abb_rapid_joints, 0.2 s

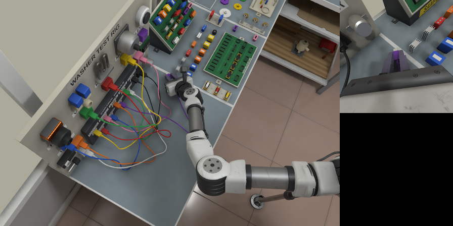R joints -47 78 117 90 -13 -26 101, 908 -52 25, 77 -29 -58, -35 -94 0, 16. Torso joints 690. Camera 544 465 1095, 21 -34 -92, -72 -69 9
MoveAbsJ [-46.5,78.2,117.0,90.0,-13.4,-26.1,101.5], vmax, fine, tool0;
g_MoveTo 15.8;
Set_torso [689.9];

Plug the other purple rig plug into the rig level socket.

MoveAbsJ [-49.0,81.9,114.7,98.0,-17.1,-33.6,101.2], vmax, fine, tool0;
g_MoveTo 0.0;
